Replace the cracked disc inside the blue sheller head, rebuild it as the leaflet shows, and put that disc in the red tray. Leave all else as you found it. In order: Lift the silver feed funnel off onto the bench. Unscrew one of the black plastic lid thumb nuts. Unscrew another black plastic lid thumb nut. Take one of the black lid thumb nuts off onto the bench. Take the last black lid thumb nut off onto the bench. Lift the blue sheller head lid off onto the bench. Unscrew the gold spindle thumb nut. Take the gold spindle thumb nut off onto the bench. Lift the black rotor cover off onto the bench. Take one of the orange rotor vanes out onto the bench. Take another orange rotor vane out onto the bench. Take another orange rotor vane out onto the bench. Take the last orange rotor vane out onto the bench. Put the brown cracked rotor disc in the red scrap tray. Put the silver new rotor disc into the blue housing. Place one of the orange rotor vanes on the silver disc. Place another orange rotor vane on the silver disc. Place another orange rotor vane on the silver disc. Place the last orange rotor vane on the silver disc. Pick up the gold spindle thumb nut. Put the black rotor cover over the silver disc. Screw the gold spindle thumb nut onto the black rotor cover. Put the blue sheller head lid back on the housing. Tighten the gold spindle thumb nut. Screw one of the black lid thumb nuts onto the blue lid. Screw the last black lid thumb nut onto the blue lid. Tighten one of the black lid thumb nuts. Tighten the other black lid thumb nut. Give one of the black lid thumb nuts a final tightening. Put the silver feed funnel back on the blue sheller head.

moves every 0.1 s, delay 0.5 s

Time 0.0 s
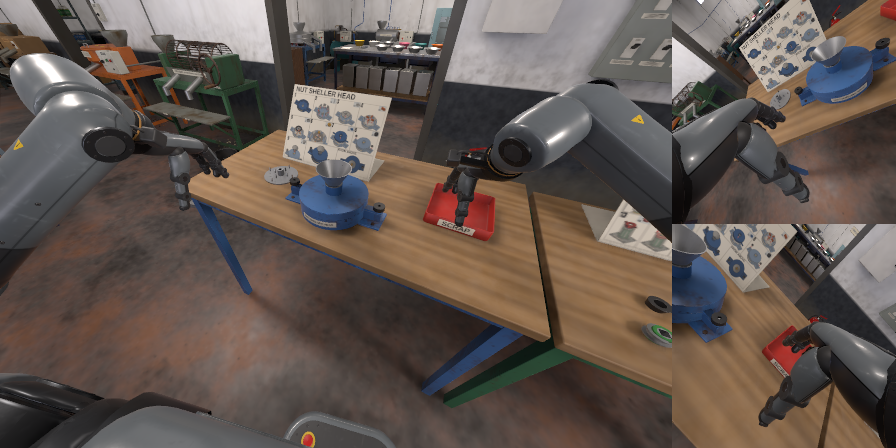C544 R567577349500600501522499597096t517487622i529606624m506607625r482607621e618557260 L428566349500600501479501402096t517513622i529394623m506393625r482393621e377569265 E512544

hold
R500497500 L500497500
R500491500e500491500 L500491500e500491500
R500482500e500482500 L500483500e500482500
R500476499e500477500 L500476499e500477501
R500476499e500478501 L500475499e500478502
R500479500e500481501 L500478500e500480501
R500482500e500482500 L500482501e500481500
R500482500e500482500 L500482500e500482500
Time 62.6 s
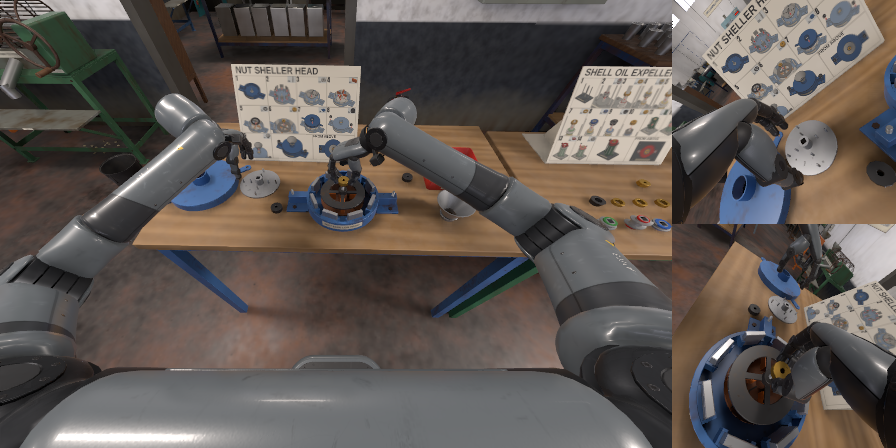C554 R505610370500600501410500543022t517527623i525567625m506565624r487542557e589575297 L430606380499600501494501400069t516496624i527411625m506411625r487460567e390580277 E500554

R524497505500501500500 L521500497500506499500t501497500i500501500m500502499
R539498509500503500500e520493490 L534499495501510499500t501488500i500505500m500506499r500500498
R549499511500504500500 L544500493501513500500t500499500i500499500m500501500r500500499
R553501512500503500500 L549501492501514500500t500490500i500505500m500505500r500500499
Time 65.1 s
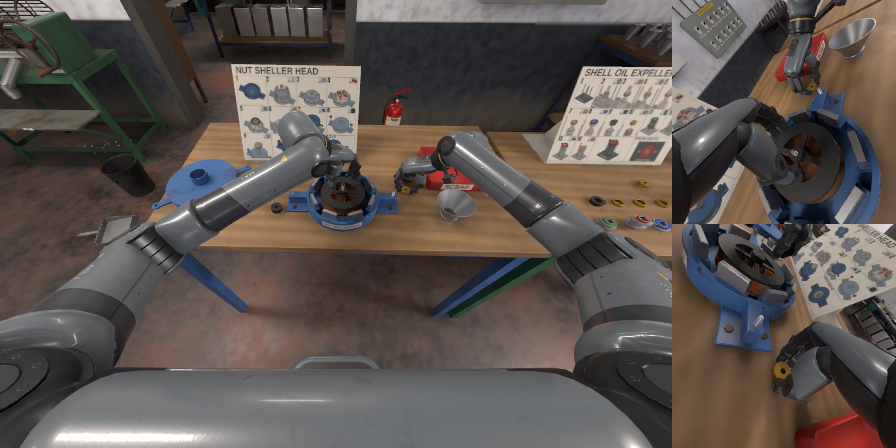C554 R558632382500600501416499555022t516527623i525567625m506564624r486543556e602578285 L503612370503600504428505431062t517492624i527414625m506414625r487460567e416586296 E500554

R500479499t500498500i500503500m500503500 Lt500490500i499513500m500512500
R504464498500502501500t500492500i501507500m500509500r500499504e511484498 L499500499t500489500i499512500m500499500
R509455495500504501500i501507500m500510500r500497506 Lt500501499
R518454489500505500500r500498507 Lt500494498i500505498m500506498
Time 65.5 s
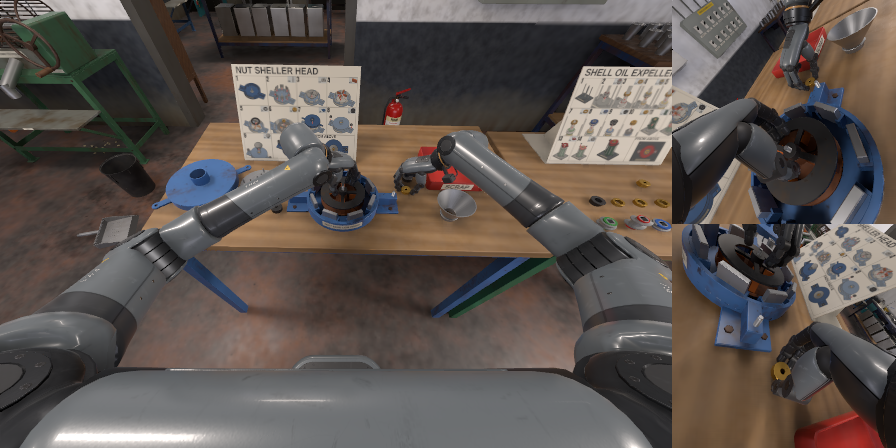C554 R558632382500600501416500555025t516525623i525568625m506565624r486543556e602578284 L503619370504600505428506431042t517483624i526425625m506425625r487460567e416588294 E500554

R526461484500504500500t501497500r500499506 L500501500t501484495i499510496m500513497r500500498
R527475484500503500500r500500505 Lt502473491i499514494m500518494r500500497
R521488487499503500500 Lt503471490i499515494m500518493
R511496493 L499498499r500500497
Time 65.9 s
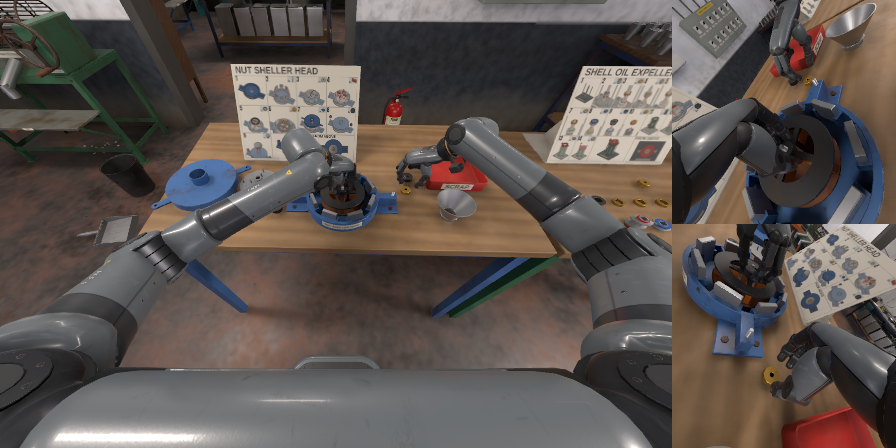C554 R559620381500600501418499557036t516521623i526573625m506572624r487542558e605574284 L503620370504600505428507431025t517475625i525436626m506431626r487460567e417589293 E500554

L499494499r500500497
L499485500
R500499499 L500477499r500500497
L500475499
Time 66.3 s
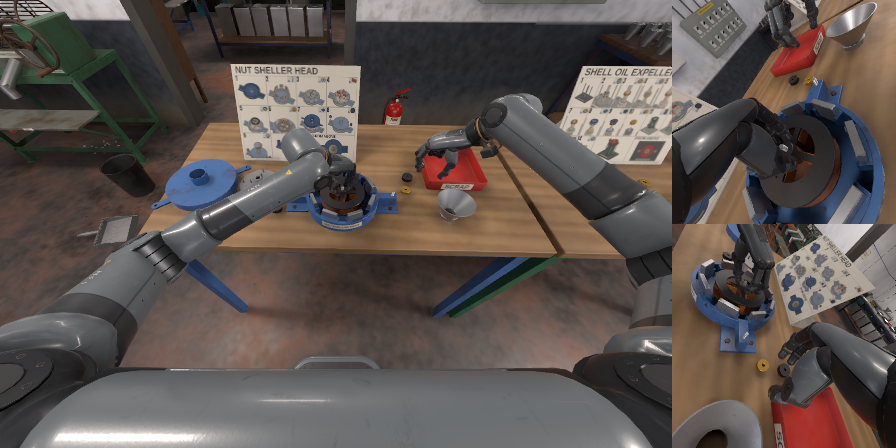C554 R569606375500600502421499561044t517517623i526577625m506577624r487540566e613567277 L503620370504600506428507431023t516474623i525438625m506431626r487460564e416589294 E500554

L500480499
L500488500r500499498
hold
L500497499
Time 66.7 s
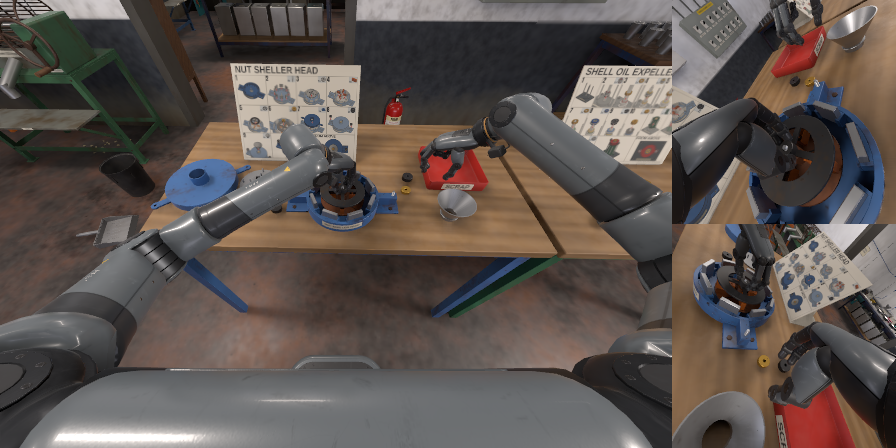C554 R571606373500600501422499562044t517516623i526577625m506577624r487540566e615566274 L503617370504600505428507431023t517473623i525437625m506431626r487460561e416588293 E500554

L500496499r500499499
hold
hold
hold
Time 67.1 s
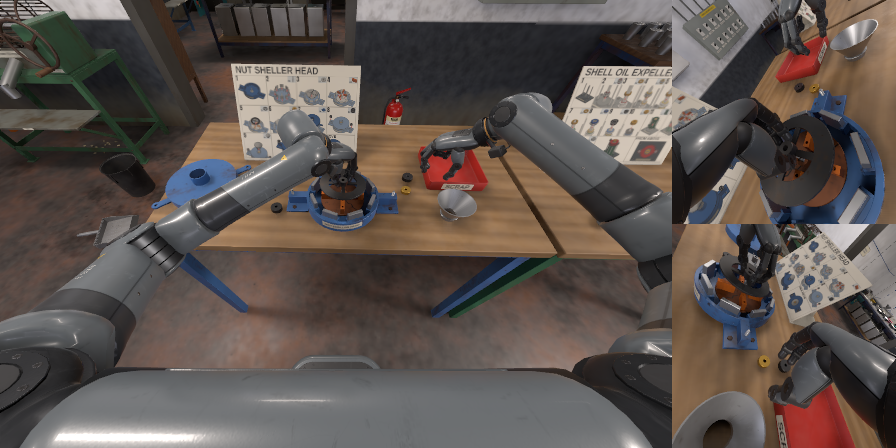C554 R571606373500600501422499562044t517516623i526577625m506577624r487540566e615566274 L503611370504600505428507431022t517473623i525436625m506431626r487459558e416586296 E500554

R501499499
L500498499
hold
hold
hold
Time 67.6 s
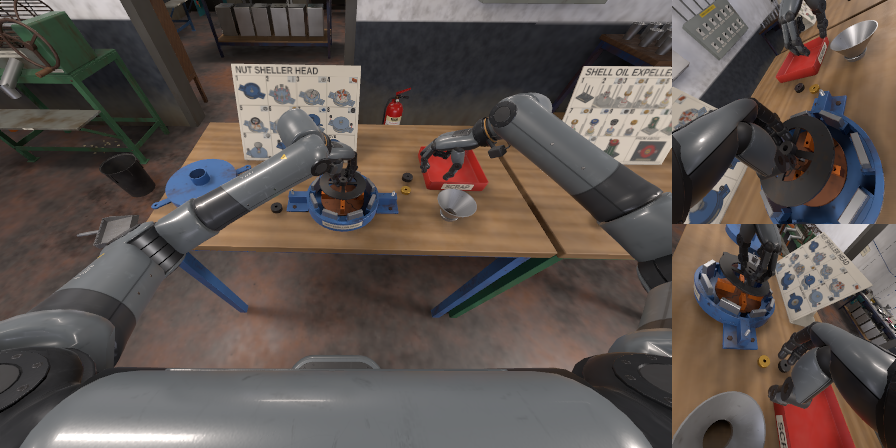C554 R571606373500600501422499562044t517516623i526577625m506577624r487540566e615566274 L503611370504600505428507431022t517473623i525436625m506431626r487458557e416586296 E500554

R488499497500497500500t500498500i500503499m500502500 L488496497500499500500
R476498494500493500500 L475494494500498500500
R462497491500490500500i500502500m500502500 L460493491501497499500
R451498488500487500500 L450494488501495499500
R447501487500486500500 L446496487500495499500
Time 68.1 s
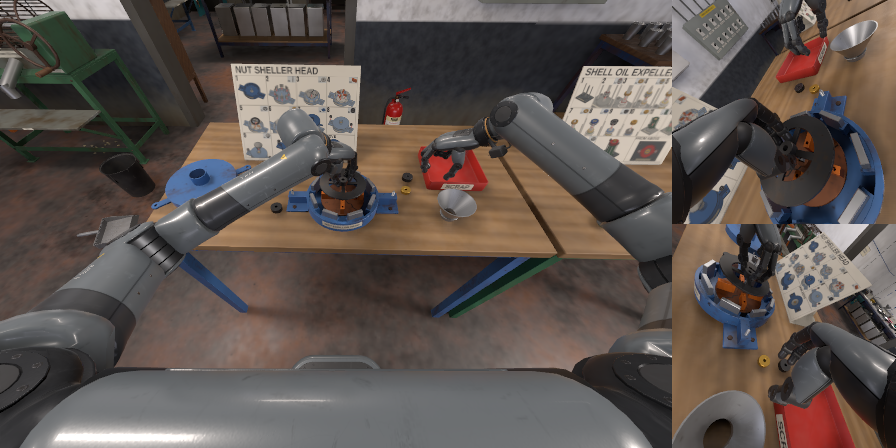C554 R571605373500600501422499562044t517516623i526577625m506577624r487540566e615565274 L503611370504600505428507431022t517473623i525436625m506431626r487458557e416586296 E500554

R447503488500486500500e486506516 L445498487500495499500
R449505488500486500500 L446500487500495500500
R449507487500486500500 L446502487500495500500
R448509487500486500500 L447504487500495499500
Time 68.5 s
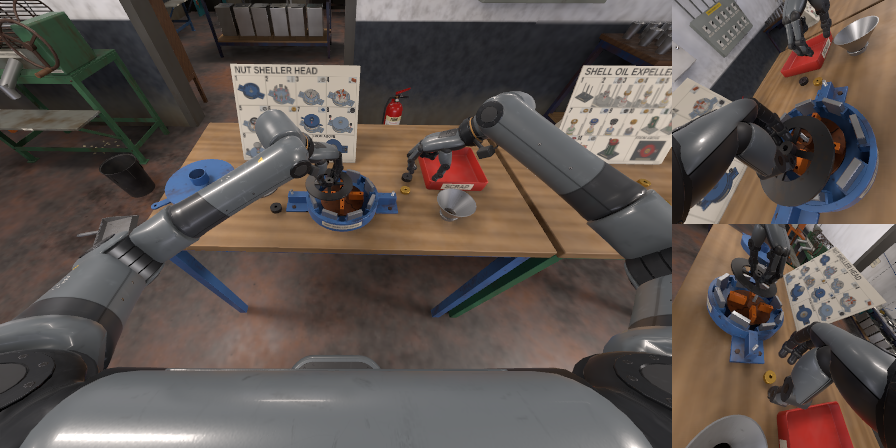C554 R559605371500600501415499553048t517515623i527579624m506579624r487540567e613567276 L490609367505600506431508428022t517473623i525436625m506432626r487458557e408586291 E500554

R448511488501486500500 L446506488500495500500
R449513488501486500500 L446509488500495500500e476485461
R453514488500487501500 L447513488500495500500e480485462
R464512491500490501500 L450519488500495500500e485488464
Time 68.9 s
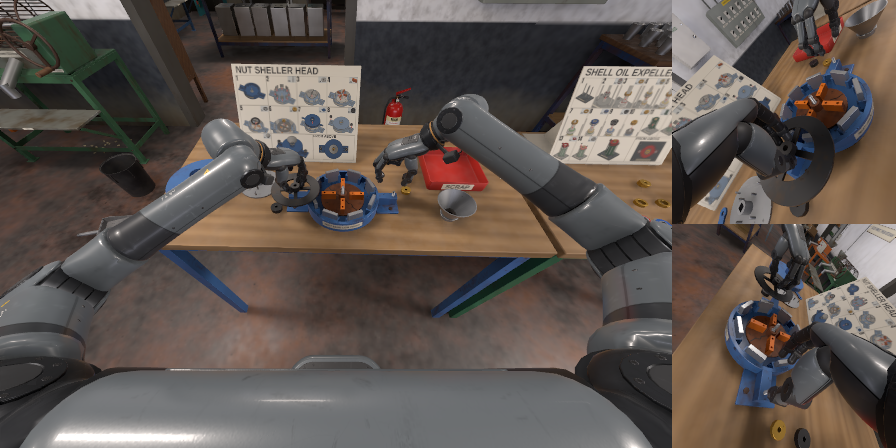C554 R536607366500600501406500533048t517515623i526579625m506579624r487540567e607570284 L467609362505600507437509423022t517473623i525436625m506432626r487458557e393585276 E500554

R476509494500493500500 L455524490501495499500e490493468
R488505497500496500500 L467532492501495499500
L481537495500496500500
L492531498
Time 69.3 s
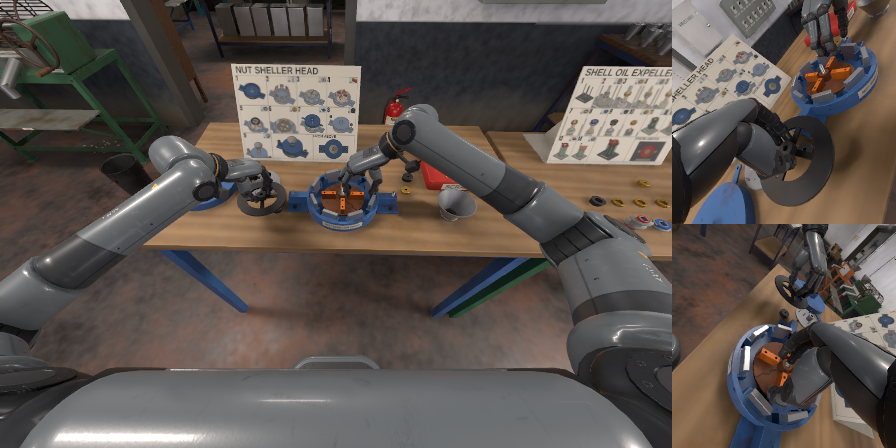C554 R513613360500600501401500512048t517515623i526579625m506579624r487540567e597575292 L443613356506599509443510419022t517473623i525436625m506432626r487458557e381580259 E500554

L499519499
L501508499
hold
L500503499
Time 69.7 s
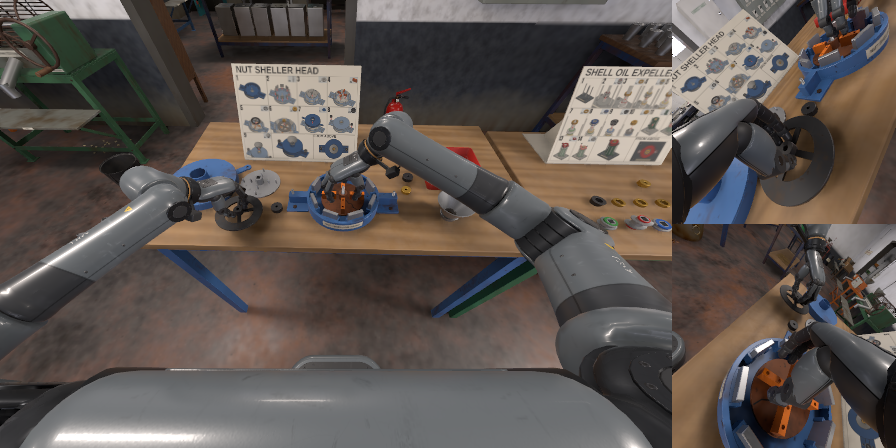C554 R504616359500600501400500503048t517515623i526579625m506579624r487540567e589577296 L426625352507599510449512415022t517473623i525436625m506432626r487458557e377577245 E500554

R500500500
R500502500t500503500i500497500m500497500 L500505499t503474491r500499499
R499510501t500509500i499492500m500492500 L500504499t502481494i499510496m500512494r500500501
R499519502t500512500i499488500m500488500 L500503499t501496499i500498499m500502498r500501505
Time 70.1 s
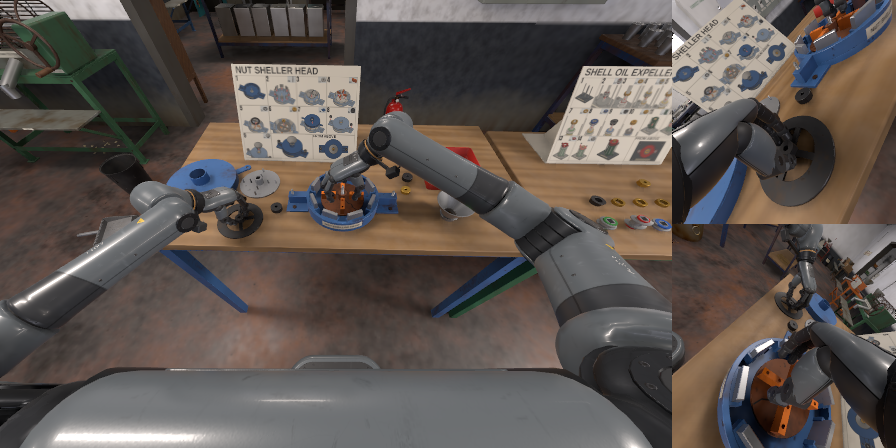C554 R504616359500600501400500503048t517515623i526579625m506579624r487540567e589577296 L424632353506599511449512415022t517473623i525436625m506432626r487458557e378581244 E500554

R499522502t500511500i499488500m500488500 Lt500506500i501491499m500495498r500502509
R499520501t500509500i499487500m500488500 L500501499t500509501i501490500m500495499
R500512500t500509500m500489500 L500493499t500510501i501491500m500495499r500501505
R500504499t500509500i499494500m500495500 L500483499t500509501i500497500
Rt500499500m500499500 L501467502498500501500t500503500m500499500
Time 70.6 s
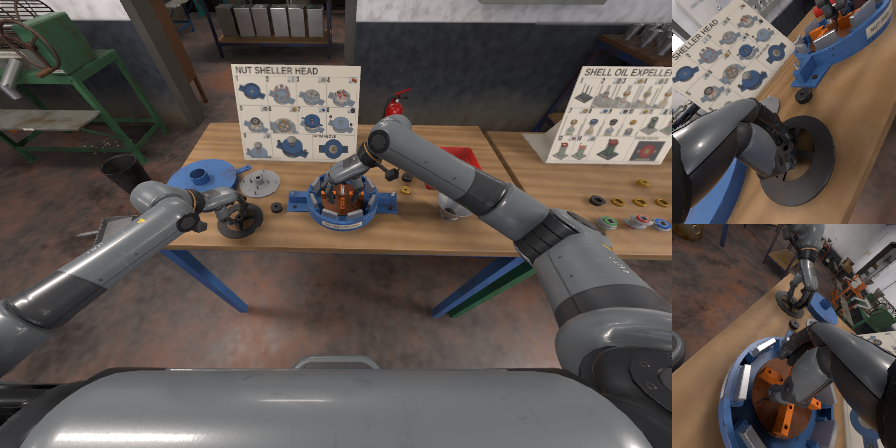C554 R504618359500600501400500503038t517520623i526574625m506574624r487540567e589577296 L424632353506599511449512415023t517473623i525436625m506431626r487458557e378581244 E500554

Rt501505498i500494498m500496498r500500499 L503456506497500502500t500499500
Rt502516494i499489496m500491496r500500497 L506452515496500503500m500501500
R501499501t503526489i499485494m500487493 L508457521495500504500t500498500
R501495501t503524490m500489494r500500497 L509470523496500503500
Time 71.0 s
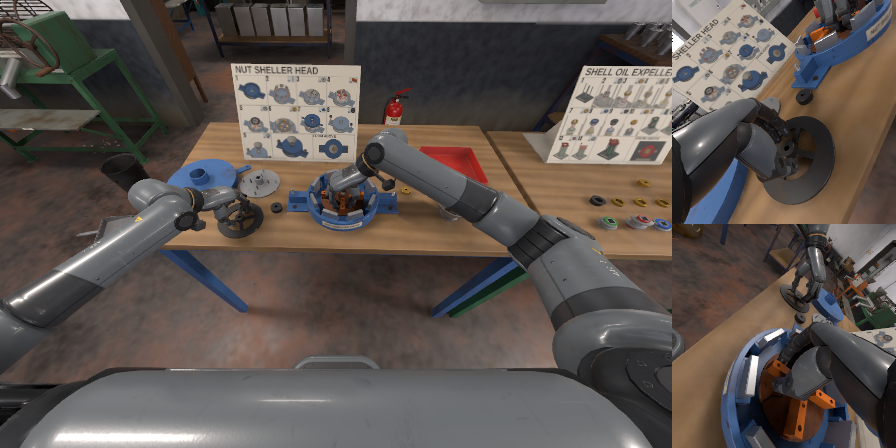C554 R504625359500600501400500503012t517532623i525560625m506560625r487540567e588580295 L424630352506599510450511414039t517481624i526425625m506426624r487460566e377580244 E500554

R500489500t503524490i499485494m500488494r500500497 L508485520497501502500
R500480500r500500497 L505494511
R500475500r500500497 L501498503500500500500
R500477499r500500497
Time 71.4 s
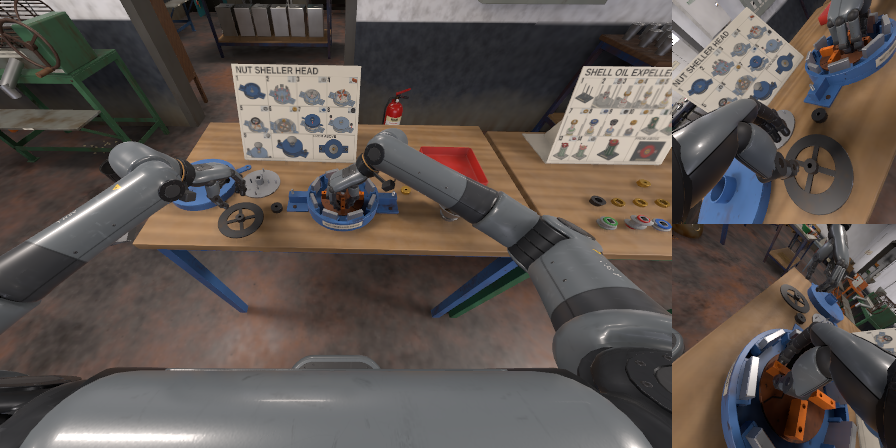C554 R504625359500600501400500503007t517534623i524557624m506558624r487540565e588580295 L426612357502600505449506414039t517481624i526426625m506426624r487460567e376574251 E500554

R500484499
R500492500r500501498e502493502
R500497501
hold
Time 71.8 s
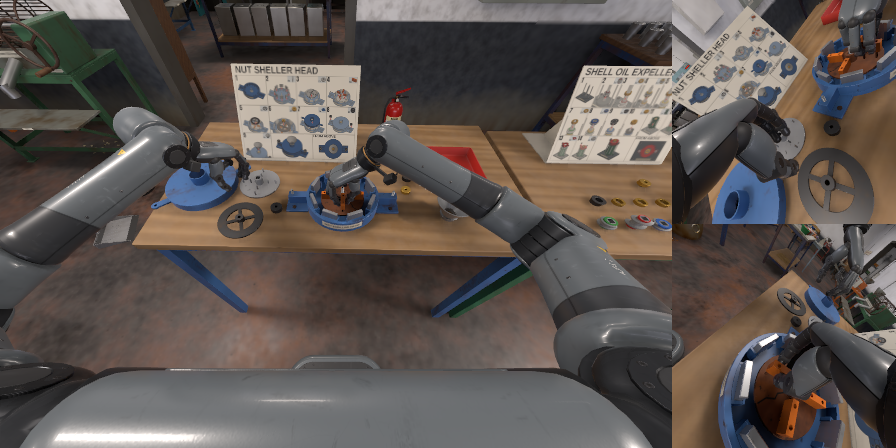C554 R504619359500600501400500503006t517535622i524557624m506557624r487540561e588579295 L429606363500600501449501414038t517481624i526426625m506426624r487460567e378572262 E500554

Rt503523491m500488495r500501499
hold
hold
L500500500
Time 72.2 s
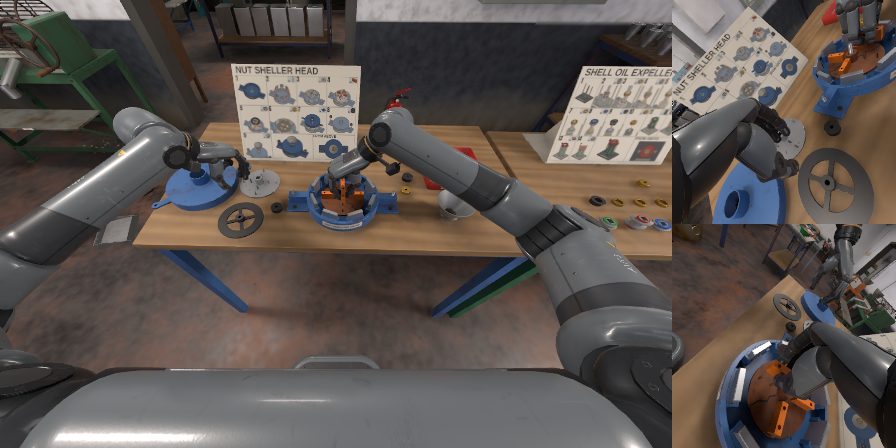C554 R504613359500600501400500503006t517535622i524557624m506557624r487541558e589576297 L429606363500600501449501414038t517481624i526426625m506426624r487460567e378572262 E500554

R500501500t503521492i499487495m500490495r500501499
Rt502520492
R500500500t502519493i499488495 L500500500
hold
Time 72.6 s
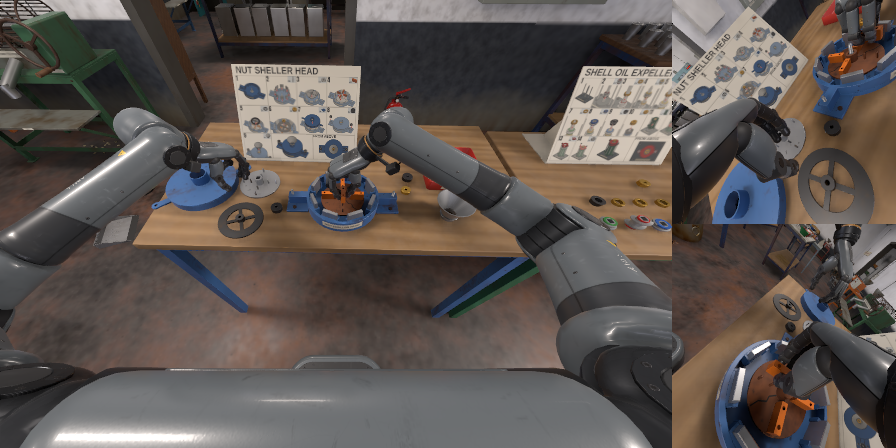C554 R504613359500600501400500503006t517534623i524557624m506557624r487542557e589575297 L429606363500600501449501414038t517481624i526426625m506426624r487460567e378572262 E500554

Rm500491495 L500500500
R506498499500501500500t503523491i499486495m500489495 L505499501500502500500t500505500i500495500m500494500
R516495497500503500500t503524490i499486494m500488494 L515499503500506500500
R529494494500505501500 L526498506500510500500
R542494491500506501500 L536498508501514500500m500499500
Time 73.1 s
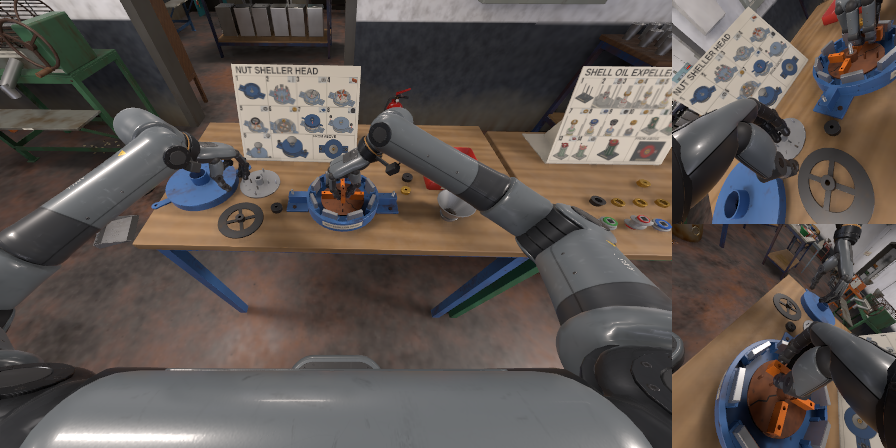C554 R504614359500600501400500503006t517534623i524557624m506557624r486543556e589575297 L429606363500600501449501414038t517481624i526426625m506426624r487460567e378572262 E500554

R550496490499506500500 L543499509501517501500t500501500
R553499489499507500500 L544500510500518501500
R553504489499507500500 L543501510500517500500
R552508489499507500500 L543503510500517500500
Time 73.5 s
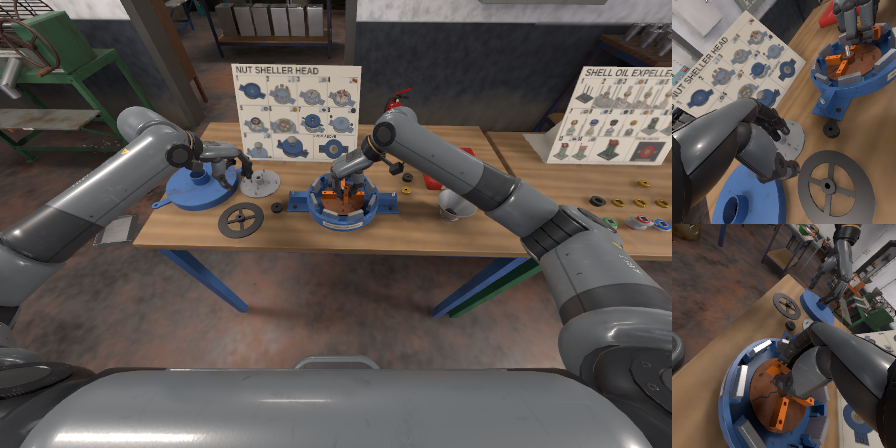C554 R507613359500600501400500505006t517534623i524557625m506557624r486543556e592575295 L432606364500600501445501416045t517484624i526422625m506422624r487460567e380573264 E500554

R549513490500507500500 L543504509500517500500
R546521490500507499500 L543505510501517500500
R537529492499507499500e513496476 L543506510501517500500
R522536496499506500500e506503484 L542507510501517500500
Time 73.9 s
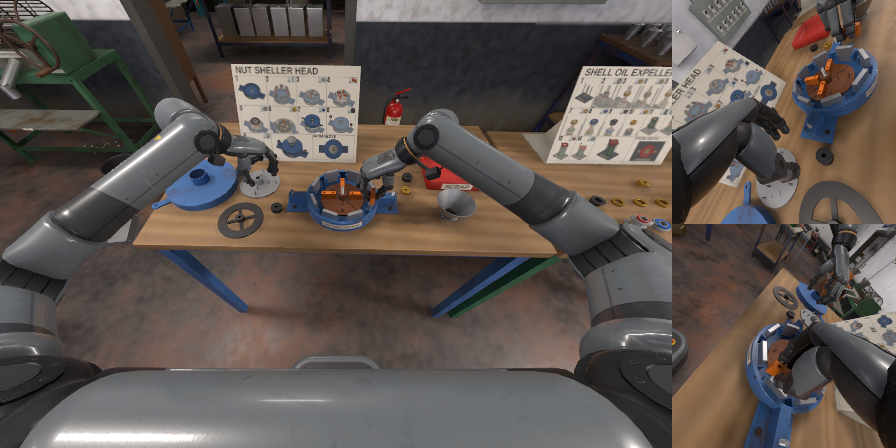C554 R527611354499600501401499515006t517534623i524557624m506557624r486543556e606573283 L449606368500600501427501431048t517486624i526421625m506421624r487460567e387575276 E500554

R511536498 L542509510500517500500
R504526499500501500500 L541510510500517500500
R500514500 L541510510501517500500
R499505499 L541511509501517500500
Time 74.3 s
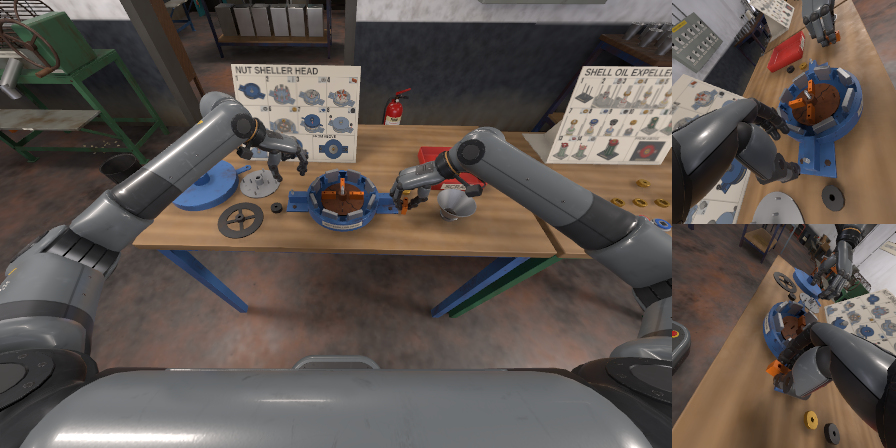C554 R549617350499600501403499526006t517534623i524557624m506557624r486543556e617571268 L468608373500600501412501453049t517486624i526421625m506421624r487460567e399577289 E500554

L536511508501515500500
L527509507500511500500
L516506504500507500500
L507503501
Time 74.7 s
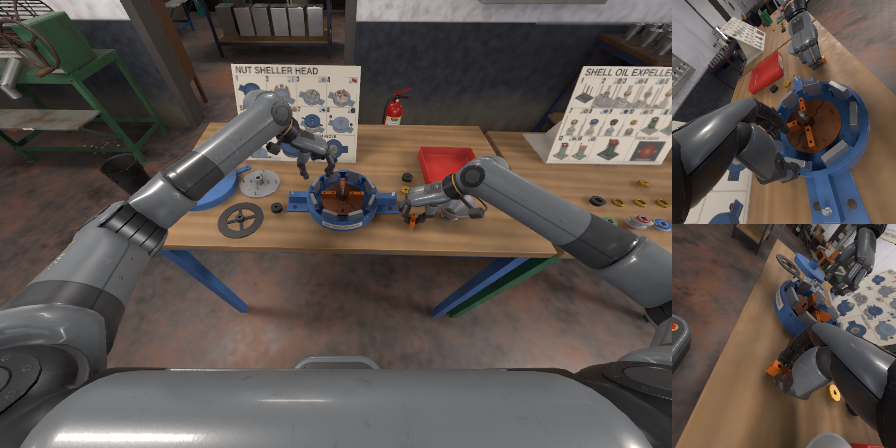C554 R555631348499600500405499531006t517534623i524557624m506557624r486543556e618573264 L486612377500600501403500477049t517486624i526421625m506421624r487460567e414576300 E500554

hold
hold
hold
hold
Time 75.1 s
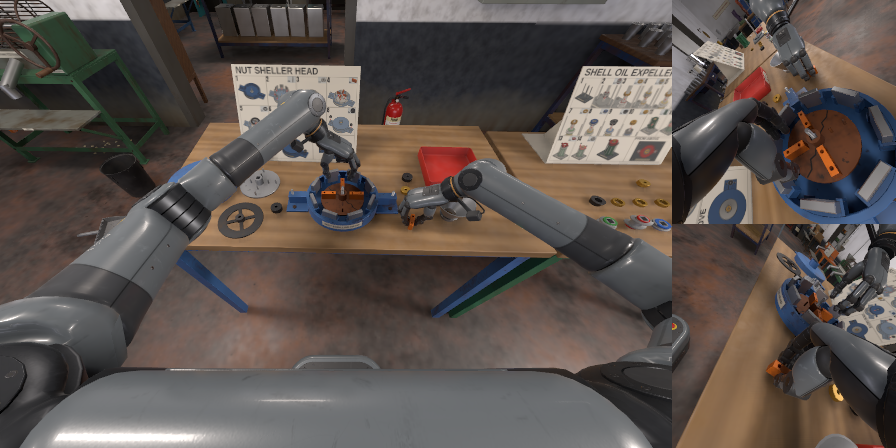C554 R555632349499600501405499531006t517534623i524557624m506557624r486543556e617574264 L502616380500600501400500499049t517486624i526421625m506421624r487460567e432573308 E500554

R500501500t502518493i499489496m500491495 L499510501500499500500t500497500i500503500m500502500
R500500500t501506498i500496499m500497499 L499519502500498499500t500491500i499508500m500508500
Rt500499500i500501500m500501500 L500523501t500488500i499512500m500512500
R500499500t500499500i500501500 L500520501t500489500i499512500m500512500
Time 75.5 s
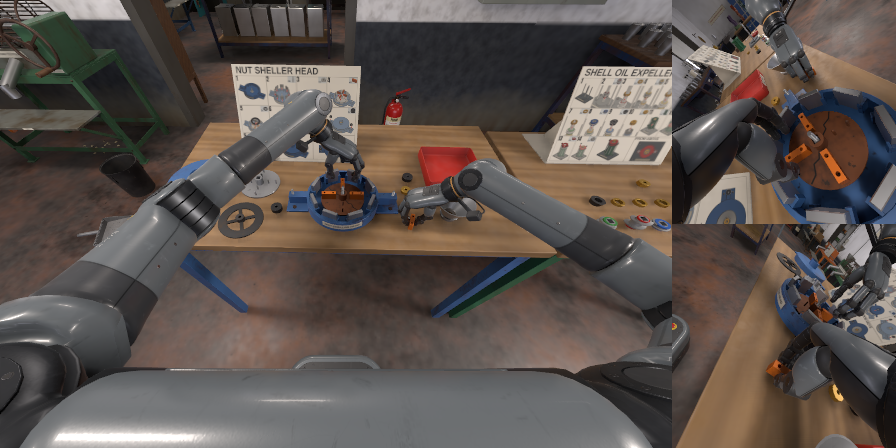C554 R555632349499600501405499531006t517534623i524557624m506557624r486543556e617574264 L504617381500600501400500502049t517486624i526421625m506421624r487460567e434572308 E500554

R501493500t500499500i500502500m500502500 L500512500t500490500i499512500m500512500
R501485500500501500500t500499500i500502500m500502500 Lt500490500i499511500m500511500
R501473501500504500500t500495500i501507500m500507500r500499502 L500500499t500491500i499506500m500505500
R502464501500508500500t500493500i501508500m500508500r500499505 Lt500496500i500504500m500504500
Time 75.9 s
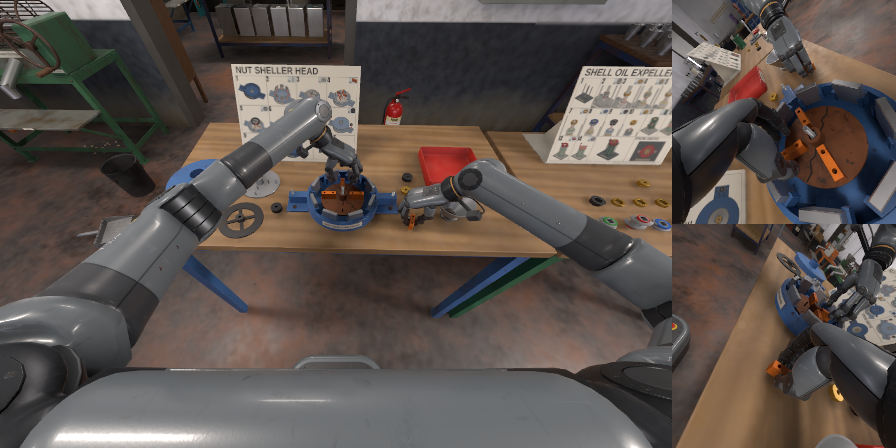C554 R555632348499600501405499531008t517533623i524557625m506557624r486543556e617574264 L503622381501600501400501500039t517481624i526426625m506425624r487460567e435574308 E500554

R509461505500512500500t500495500r500499505 Lt501497499i500504499m500502499
R516463509500514500500t500498500r500499505 L500499500t502487495i499509497m500508497r500500498
R523469514500515500500t500500501r500499505 L500495500t503478491i499513495m500511494r500500497
R527477516499514500500r500499505 L500488500t502480492i499511495m500510495
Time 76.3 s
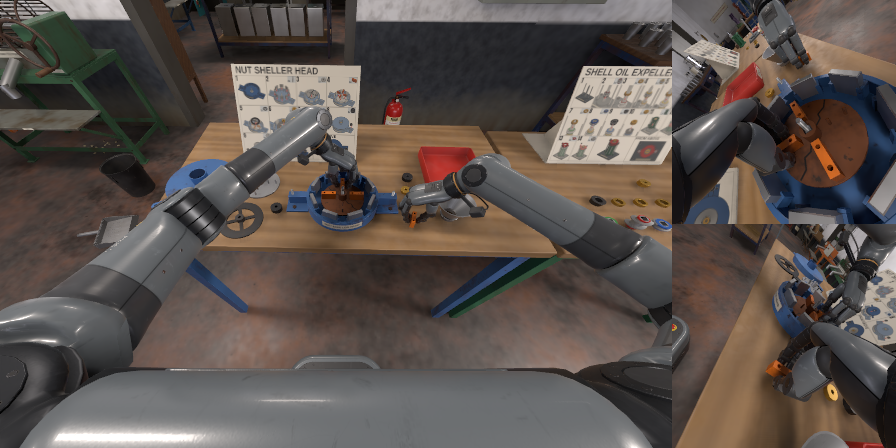C554 R555627348499600500405499533012t517531623i525560625m506560624r486543556e618572263 L503627381501600501400501500011t517468624i525440625m506440625r487460567e435576307 E500554

R524487514499511500500 L500480500t502480492i499512495r500500497
R518494510500508500500 L500476500t502479492i499513495m500510496r500500497
R509498505 L500478499t503476491i499514495m500511495e494490503
L500484500m500512495r500500497
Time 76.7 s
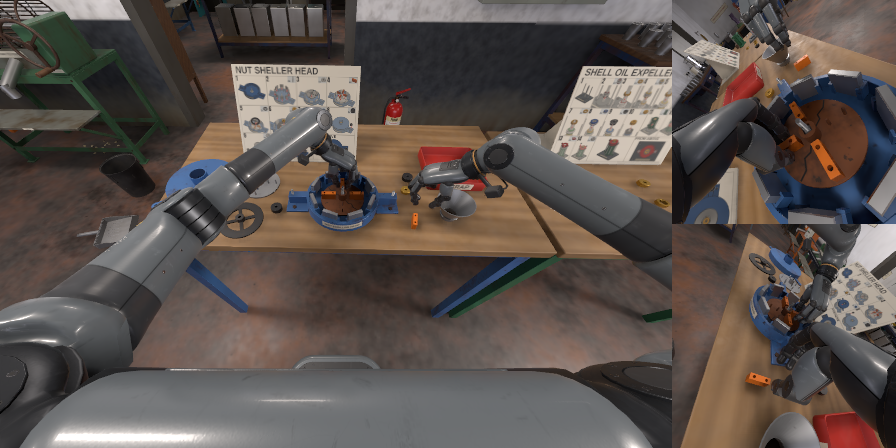C554 R560611351499600501413499549025t517526623i525567625m506567624r487541562e621564261 L503627381501600501400501500007t517466623i524442625m506442624r487460566e435576307 E500554

L500491500t503477491m500511495
Lt503479492i499512495m500510495r500499497
Lt503482493i499511496m500509496
R500500500 Lt502483494i499510496m500508496r500499498
